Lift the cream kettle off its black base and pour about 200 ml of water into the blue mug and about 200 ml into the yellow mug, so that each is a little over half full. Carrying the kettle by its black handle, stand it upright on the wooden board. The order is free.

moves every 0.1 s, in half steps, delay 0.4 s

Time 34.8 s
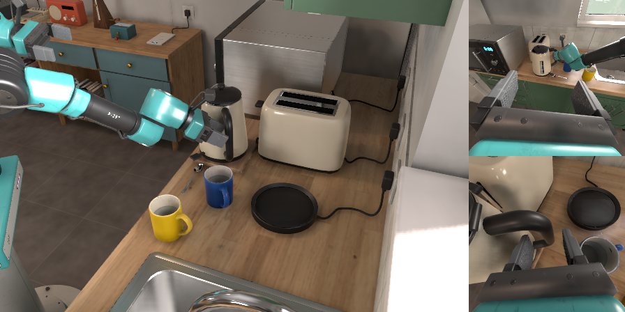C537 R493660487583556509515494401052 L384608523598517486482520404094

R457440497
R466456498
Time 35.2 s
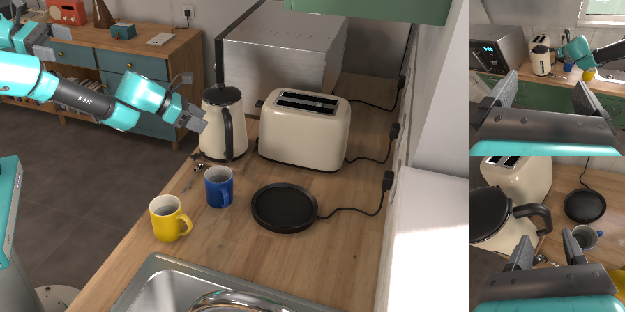C537 R480647486583556509515495401052 L384608523598517486482520404094

R496492500
hold
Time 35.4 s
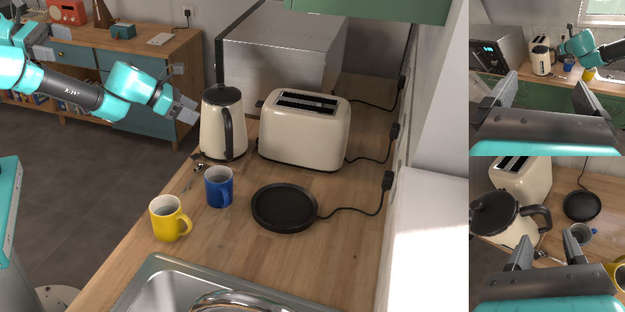C537 R475639485582556509515495401052 L384608523598517486482520404094

R500500500
hold
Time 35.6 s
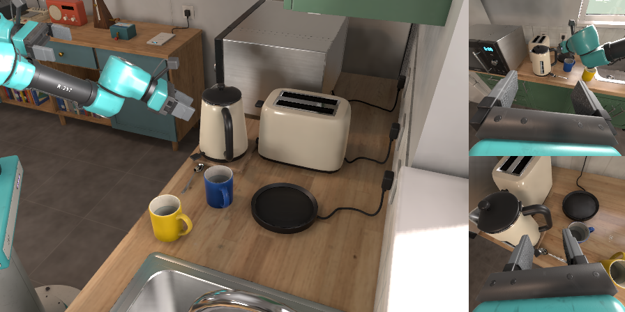C537 R474638485582556509515495401052 L384608523598517486482520404094

hold
hold
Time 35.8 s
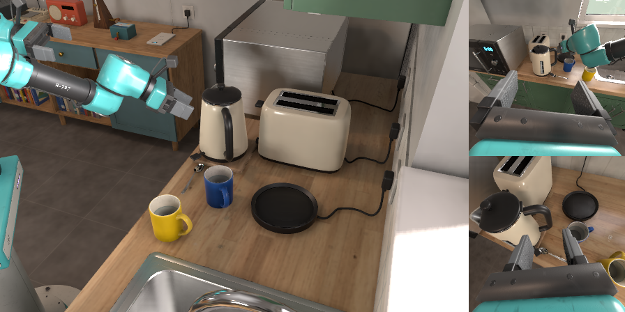C537 R473637485582556509515495401052 L384608523598517486482520404094

hold
hold
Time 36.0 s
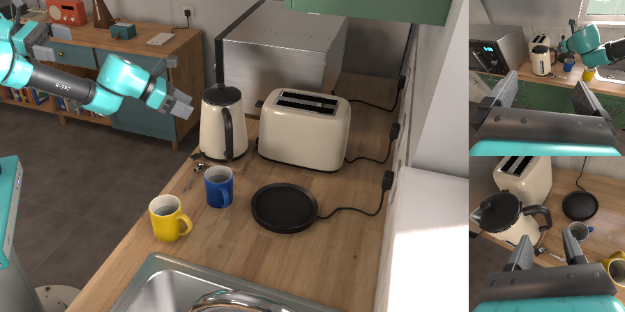C537 R473637485582556509515495401052 L384608523598517486482520404094

hold
hold
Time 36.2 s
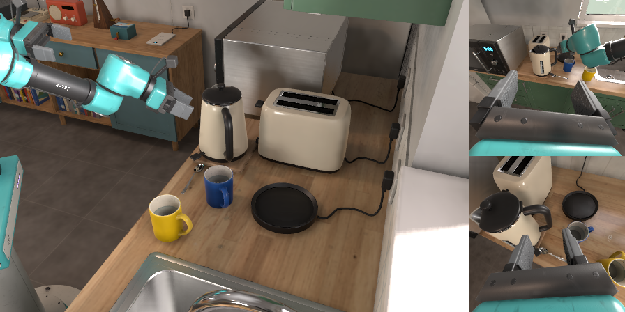C537 R473637485582556509515495401052 L384608523598517486482520404094

hold
hold
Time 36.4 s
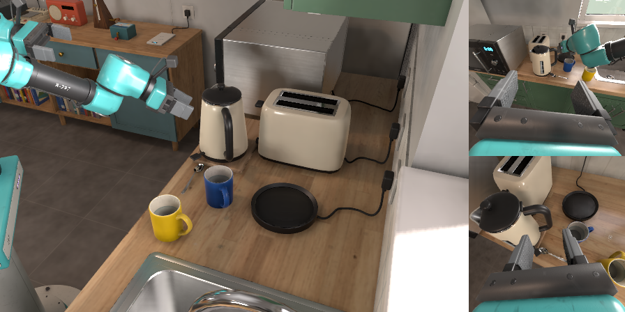C537 R473637485582556509515495401052 L384608523598517486482520404094

hold
hold
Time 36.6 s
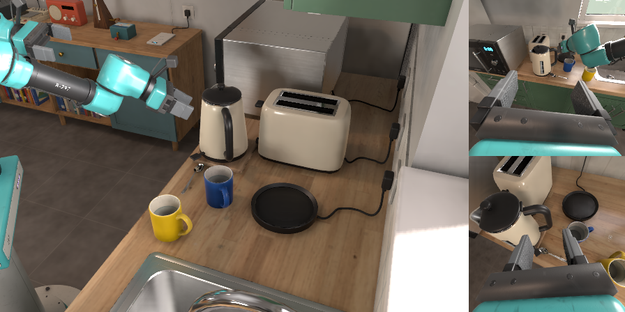C537 R473637485582556509515495401052 L384608523598517486482520404094

hold
hold
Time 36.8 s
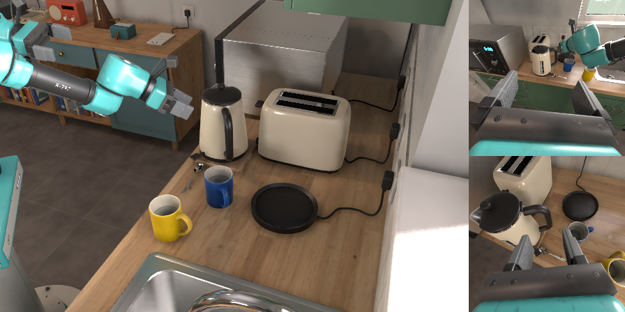C537 R473637485582556509515495401052 L384608523598517486482520404094

hold
hold
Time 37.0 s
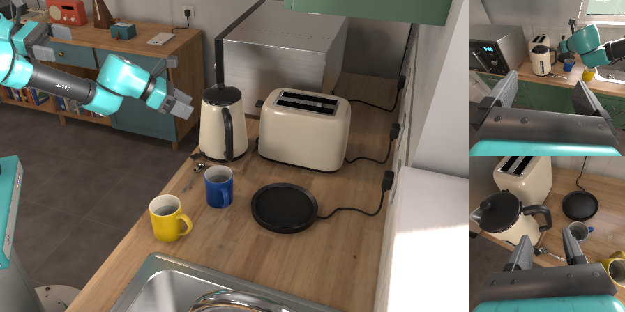C537 R473637485582556509515495401052 L384608523598517486482520404094

hold
hold
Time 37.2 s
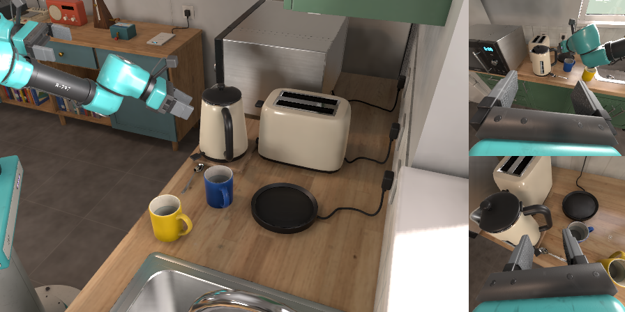C537 R473637485582556509515495401052 L384608523598517486482520404094

done
